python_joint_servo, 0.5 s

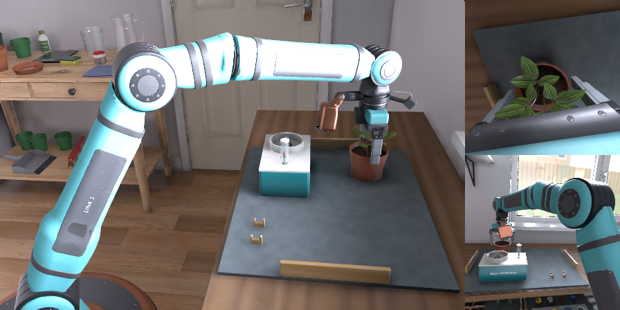R joints -38 27 74 0 79 -160, 741 523 89, 0 0 -100, 30 -95 0, 110. Camera 779 -525 633, -33 81 -48, 94 35 -6
arm.servo_j([-0.657, 0.463, 1.287, -0.005, 1.386, -2.793])
arm.gripper.move(0.110)

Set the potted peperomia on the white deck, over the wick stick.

arm.servo_j([-0.656, 0.463, 1.272, -0.005, 1.403, -2.793])
arm.gripper.move(0.094)
